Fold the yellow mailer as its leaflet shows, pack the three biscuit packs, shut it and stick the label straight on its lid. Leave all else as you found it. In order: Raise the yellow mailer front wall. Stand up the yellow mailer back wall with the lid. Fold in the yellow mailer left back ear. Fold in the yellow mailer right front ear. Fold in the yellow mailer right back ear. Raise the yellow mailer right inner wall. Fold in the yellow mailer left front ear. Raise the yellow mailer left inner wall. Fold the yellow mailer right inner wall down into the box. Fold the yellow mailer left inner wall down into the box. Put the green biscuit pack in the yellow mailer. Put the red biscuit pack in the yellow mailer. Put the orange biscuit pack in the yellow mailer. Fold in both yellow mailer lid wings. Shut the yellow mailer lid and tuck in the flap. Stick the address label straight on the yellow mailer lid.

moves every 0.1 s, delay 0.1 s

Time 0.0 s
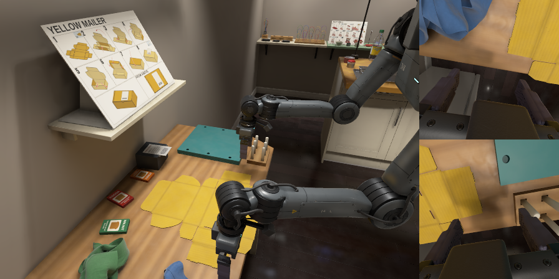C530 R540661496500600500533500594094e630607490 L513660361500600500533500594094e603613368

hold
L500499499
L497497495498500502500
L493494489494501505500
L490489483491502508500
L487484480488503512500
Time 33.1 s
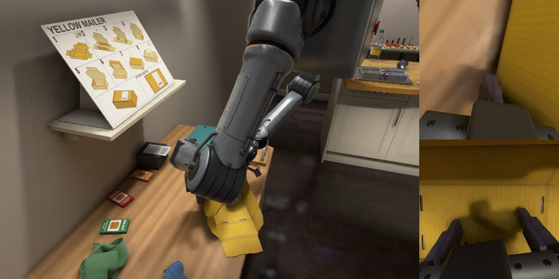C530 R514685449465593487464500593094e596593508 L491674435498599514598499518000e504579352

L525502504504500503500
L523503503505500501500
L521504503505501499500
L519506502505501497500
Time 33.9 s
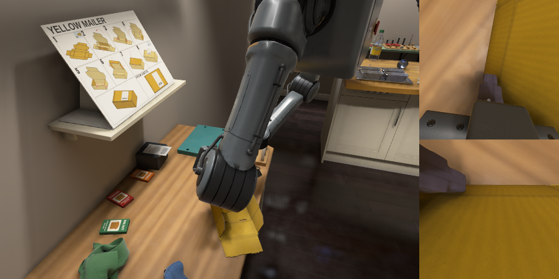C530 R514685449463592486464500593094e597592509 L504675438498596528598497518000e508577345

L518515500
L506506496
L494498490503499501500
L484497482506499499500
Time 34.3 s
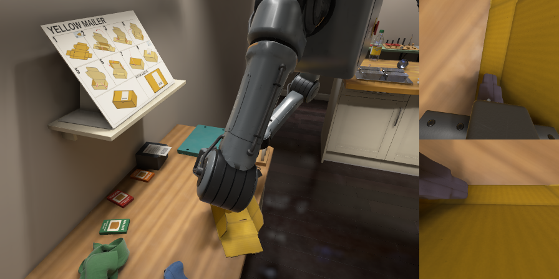C530 R514685449462591486464500593094e597593509 L504675438500595530598494518000e507576344

L478499477510499495500
L476503474512499494500
L479506471512498496500
L484507471509498500500
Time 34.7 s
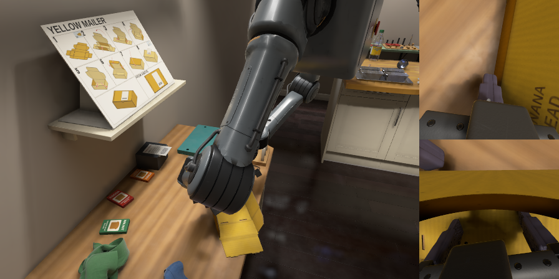C530 R514685449465593487464500593094e596593508 L495675427507590543597484518000e504568335

L485507473505499504500
L487507473504500506500
L488507475504500506500
L493504485
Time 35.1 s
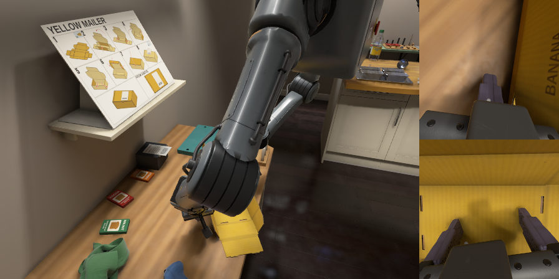C530 R514685449465593487464500593094e596593508 L489679415501586551598488517000e506563330

L497501496
hold
hold
L507502490500499506500
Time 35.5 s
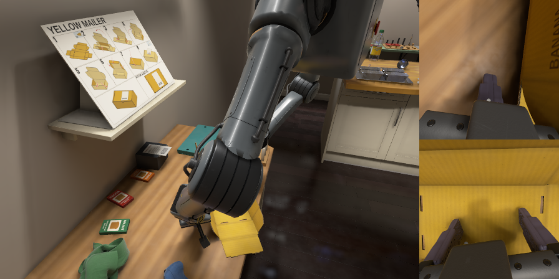C530 R514685449465593487464500593094e596593508 L488679413500585552598490517000e506563329

L513504481501499512500
L517506476501500514500
L516504481501500515500
L523499490499500516500
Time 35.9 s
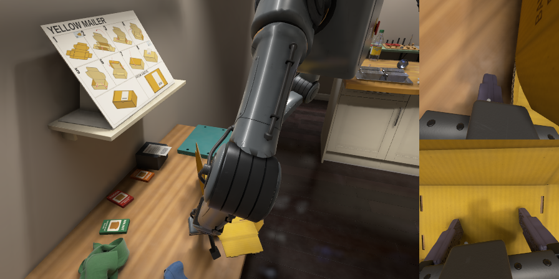C530 R514685449465593487464500593094e596593508 L494681404483583553598509518000e514561324

L528493500496500517500e525506497
L527491505494499518500
L524492507494499519500
L521493509494499518500
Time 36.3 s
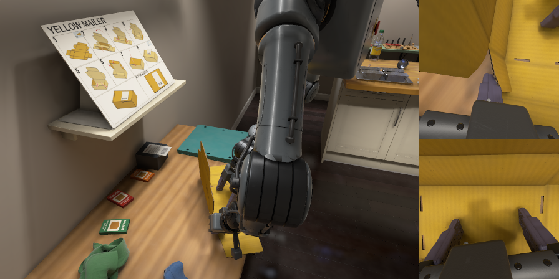C530 R514685449465593487464500593094e596593508 L505677405460579547592537517000e527565324

L519494512494498516500
L517496516495498511500
L514498520497499507500
L509501523498500504500
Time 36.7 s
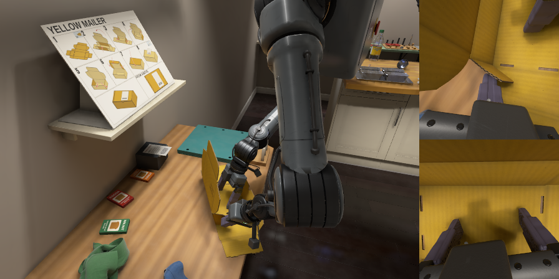C530 R514685449465593487464500593094e596593508 L512675412445573540583553515000e540573331

L505504525
L499505525501500499500
L494507523502500496500
L490508520502500494500
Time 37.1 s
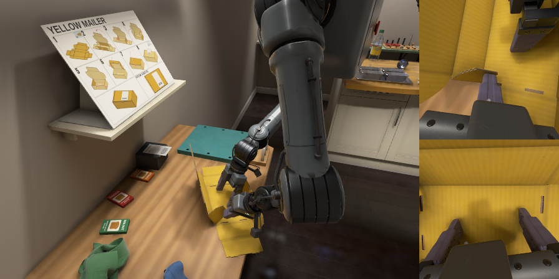C530 R514685449465593487464500593094e596593508 L513678423446574541584552515000e542578337

L488508515502501494500
L487507510502501496500
L488506506501501497500
L492503504
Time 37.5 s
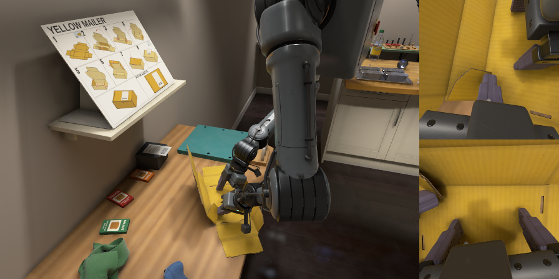C530 R514685449465593487464500593094e596593508 L508681428452576543587546516000e537580339

L497501501
L500500500501500500500
hold
hold
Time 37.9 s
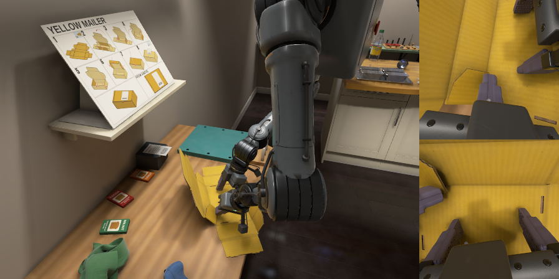C530 R514685449465593487464500593094e596593508 L507681428452576544588546516000e537580339

hold
L505493491500500499500
R500505501 L510486483501500497500
R500499501 L511484478501500497500
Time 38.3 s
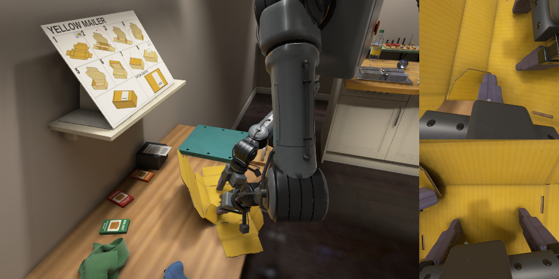C530 R514685449465593487464500593094e596593508 L509679426453577544588544516000e537579338

R500491501 L509485480501500497500
R500478501 L503487478502501495500
R501468502499499501500e508497515 L494489475502501494500
R505460510496491504500 L489490473502500494500
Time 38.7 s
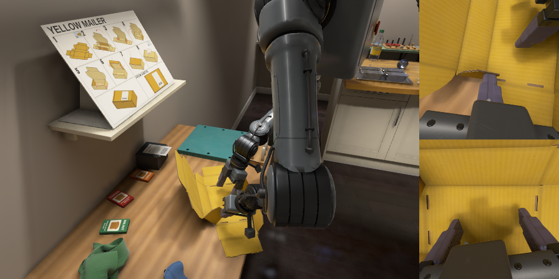C530 R515676450464592486464500593094e598592512 L510672414460579546591537516000e531567325

R512456522495481506500 L492489476503498493500e475474482
R524460529495476507500 L504478485504489491500
R532466528496475508500 L514467497504480489500
R542474528498475507500 L523470518504476487500
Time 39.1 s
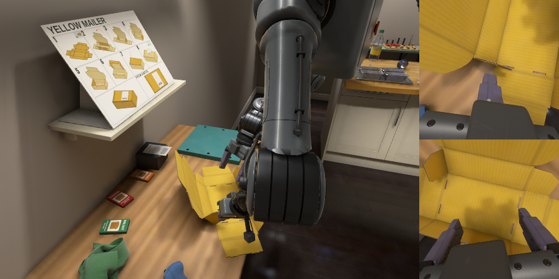C530 R524658460463587468436500576094e611584532 L511662407464582545592523533000e526557318

R545480529499475506500 L522478537503477487500
R545485531500475505500 L520485548503478486500
R540488529502477505500 L516489551502479486500
R524493517501485503500 L512493552501478485500
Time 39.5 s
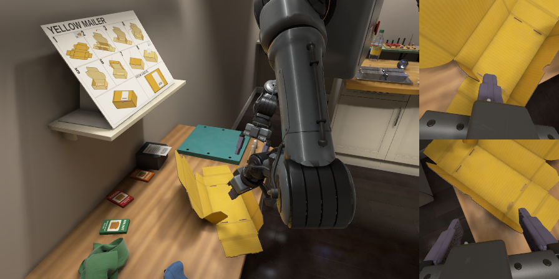C530 R541651472468585457414494551094e620573545 L519655423467587537580505560000e537565323

L509497551500478483500
R499501500 L503502545499478482500
L500504537499480484500
L500503521499488490500
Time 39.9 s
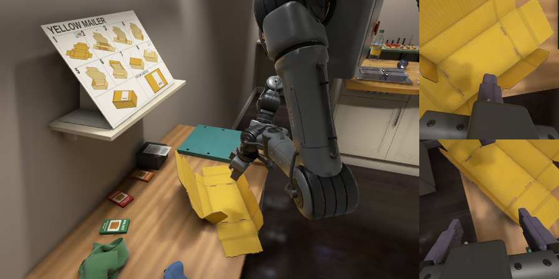C530 R545650475471584455410493544094e623568550 L522654447481594527551486585000e554583348

hold
L500500499
L500500500
hold
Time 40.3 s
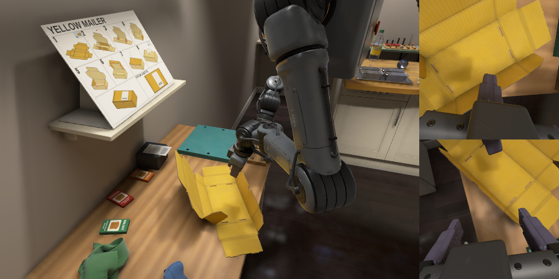C530 R545650475471584454410493544094e623568550 L522655448483595526547485587000e555584351

hold
B500499504
B501497515
B503495530
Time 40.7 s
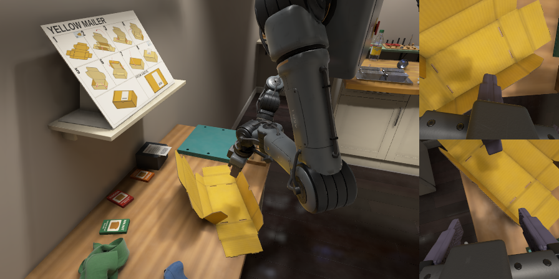C530 R545651475472584454410493542094e621568551 L522655447483595526546485588000e557584351

B505492545
B507489556
B507488564
B507488568
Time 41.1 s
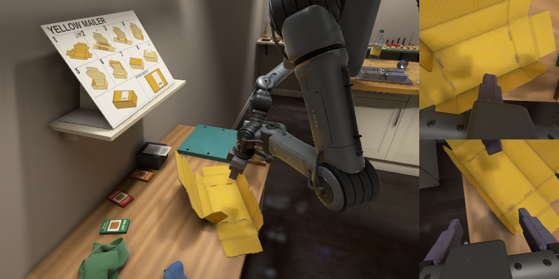C530 R538651474480584450404493527094e601568562 L521655443479595523531485594000e571584353

B507488568
B507488563
B506490555
B505492544
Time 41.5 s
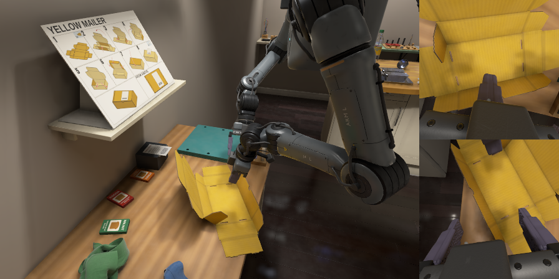C530 R532651471489584447401493509094e581568568 L520655438475595518514485598000e583584358

B503495530
B502498514
hold
hold
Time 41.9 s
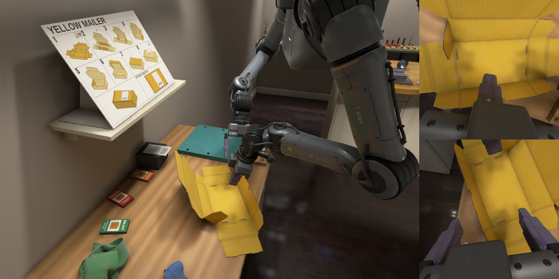C530 R529650469493584447400493502094e568568571 L520655435474595516506485599000e591584361

hold
hold
R507510512498498502460 L498513501501494496500
R514521525497495504460 L497526502502488492500
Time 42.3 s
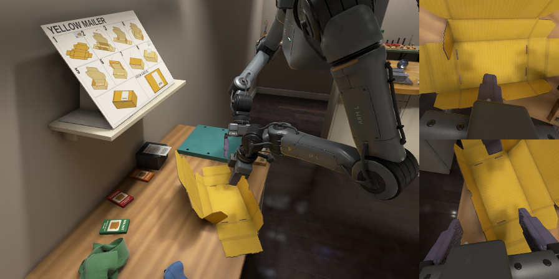C530 R529651469493584446400492501094e568568571 L520655435474595516505485599000e591584361

R518526532498493503460 L501530505503486491500
R516527530499492501500 L503527503503487492500
R515529528500490500460 L502516501502492495500
R513529526501489500460 L501505501501497499500
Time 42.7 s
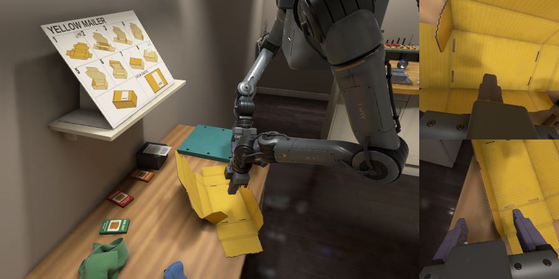C530 R538664485498582443401489488061e574563575 L520668437484597516483481597000e597585377

R507518516501493499460
R502505504500498499460
R500500500500500500465
hold
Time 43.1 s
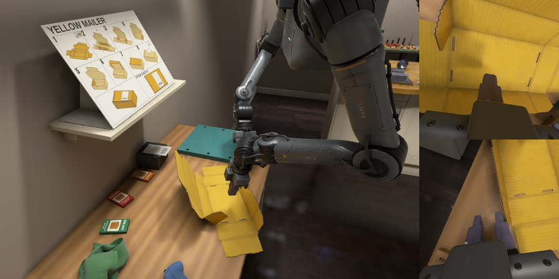C530 R539669489502582443402490482007e573564575 L520668437483597516482481597000e597585377

hold
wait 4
R500499499
hold
R500500500
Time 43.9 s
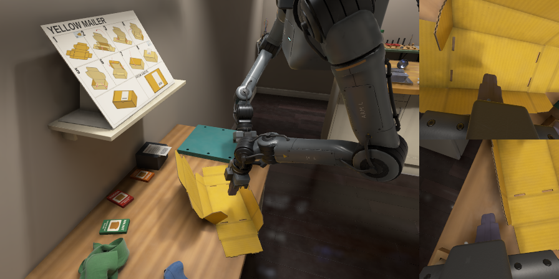C530 R539669488502583444402490482000e573564575 L520668437483597516482481597000e597585377

hold
L500502500
L500514500
R499504500 L500527501
R495522498 L500532501
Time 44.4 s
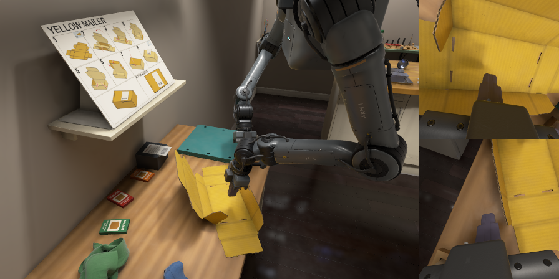C530 R539669488502583444402490482000e573564575 L520671437483597516482481597000e597585378

R491538496 L499531500
R484526494 L499528499
R478504497 L500524500
R476493498 L500513502
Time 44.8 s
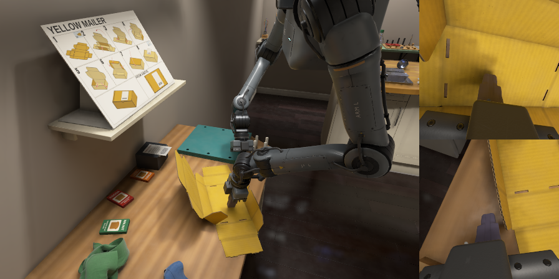C530 R534680486502582443402490482000e568571568 L520685437483597516482481597000e594587383

R478492496 L499510501
R480491493
R482492489
R484495485
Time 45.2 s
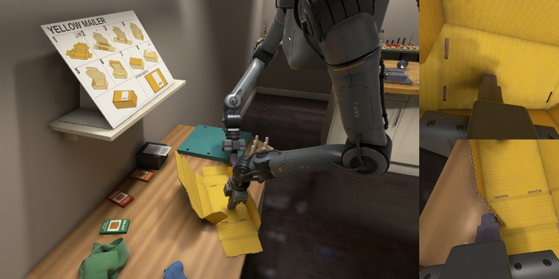C530 R526677484502583444402490482000e564572566 L520686437484597516482481597000e594587383

R486498481
R489501479
R494503477
R501505477
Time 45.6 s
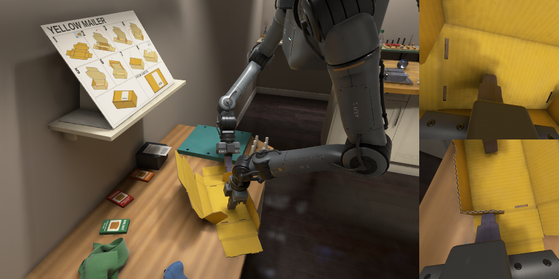C530 R520676475502583444402490482000e559576559 L520686437484597516482481597000e594588383

R505506479
R509507483
R512506486
R513505490
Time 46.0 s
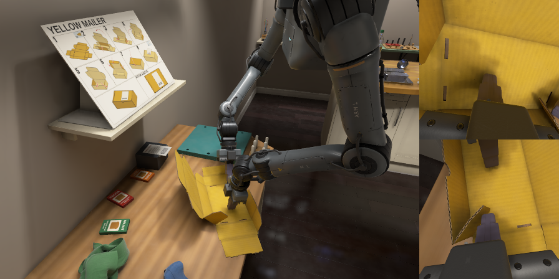C530 R522679466502583444402490482000e559580554 L520686437484597516482481597000e594588383

R510502496
R498490514
R486478531e496482525
R490479536
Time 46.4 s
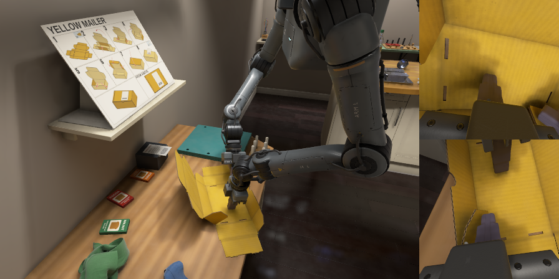C530 R524677467501583444402489482000e560577559 L520686437484597517482481596000e594588383

R503485530
R510488527
R504490527
R482498523
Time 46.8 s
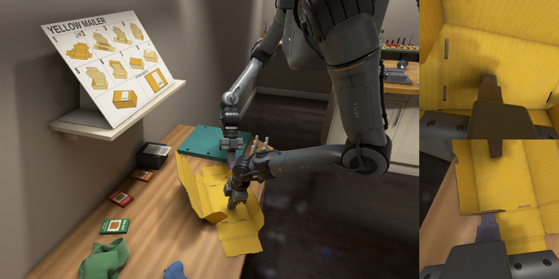C530 R524671479502583444402490482000e563571567 L520686437484597516482481597000e594588383

R459505519
R448508515
R447510514
R446510508
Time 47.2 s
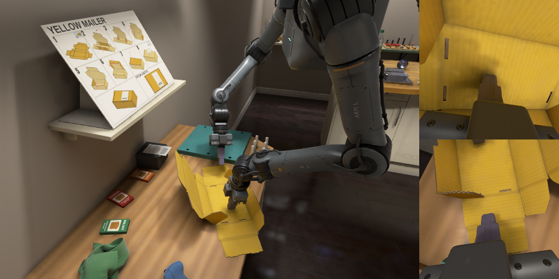C530 R510672488502582443402490482000e556570565 L520686437484597516482481597000e594588383

R446510502
R447512495
R452513488
R471514474
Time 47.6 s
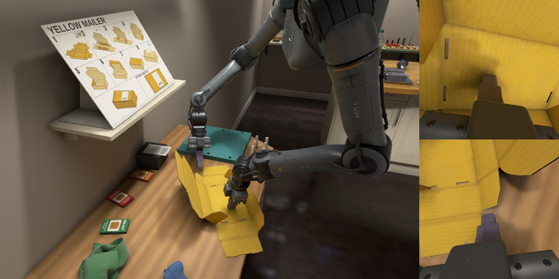C530 R483678488502582443402490482000e533573546 L520686437484597516482481597000e594588383

R492513466501501501500
R515507479500501507500
R528498500499501515500e551512537
R530492510500501519500e559507543
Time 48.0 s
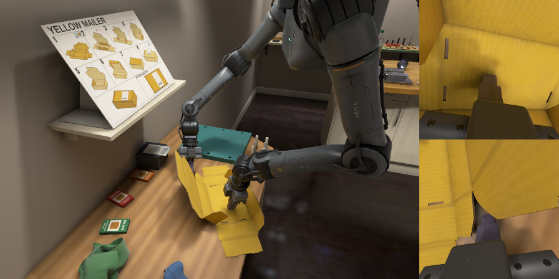C530 R482681477495582442403482483000e540577546 L520686437484597516482481597000e594588383

R526489506500501520500
R521487500499501519500
R520488497500502517500
R520490493500502513500
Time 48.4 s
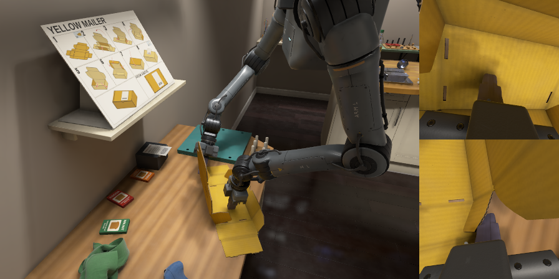C530 R492676478472577442412455484000e560578558 L520686437484597516482481597000e594588383

R520492489500501509500
R518496484
R516500481
R511504478500500499500
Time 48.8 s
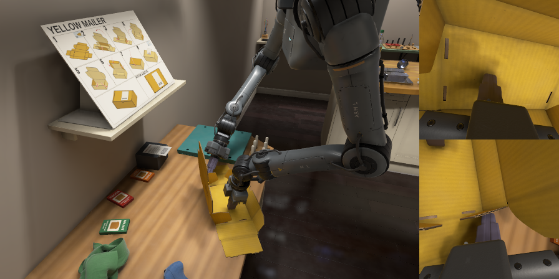C530 R500674473463573443417446485000e566578559 L520686437484597516482481597000e594588383

R505506479500500497500
R503504486
R501502496
hold
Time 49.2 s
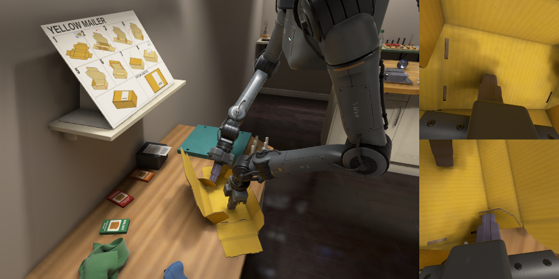C530 R503676464465574443416448485000e566582553 L520686437484597516482481597000e594588383

hold
hold
hold
R499500502
R499500503
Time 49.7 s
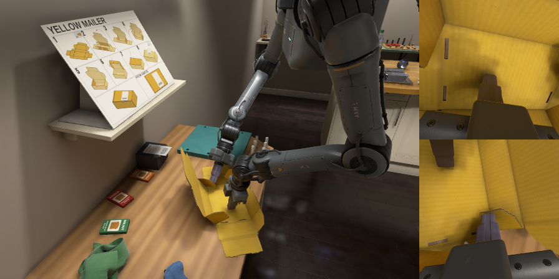C530 R503676464465574443416448485000e566582553 L520686437484597516482481597000e594588383

hold
hold
hold
R497504494500499497500
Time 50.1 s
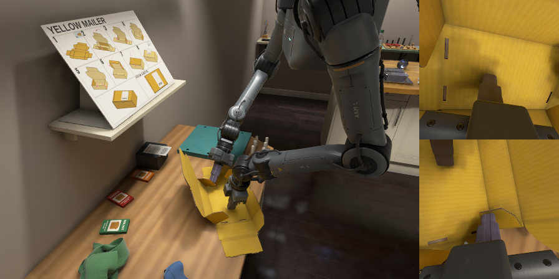C530 R503676464465574443416448485000e566582554 L520686437484597516482481597000e594588383

R495509487500499494500
R493509485500500495500
R494507491500500497500
R496497505500499497500
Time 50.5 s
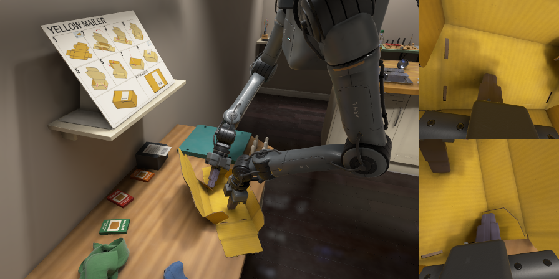C530 R500680459470576442412454484000e561584548 L520686437484597516482481597000e594588383

R498487518500499497500
R498483524500500497500
R498483523500500496500
R491487522500499495500
